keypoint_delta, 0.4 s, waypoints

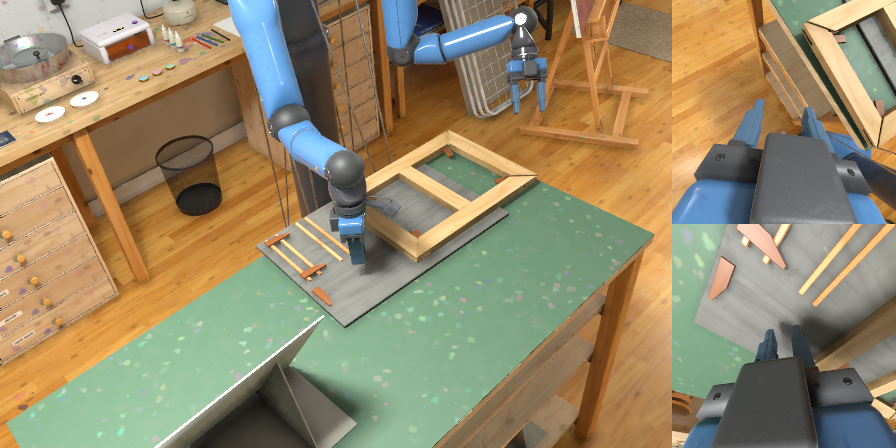R -61 965 1012, 3 100 -2, 6 2 100, 24. L 403 933 1475, 0 79 -61, -100 0 0, 55. Base. Camera 1028, -7 65 75, 99 11 0

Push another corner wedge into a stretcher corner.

R411510462466502518522500493 L500500500 B500500500
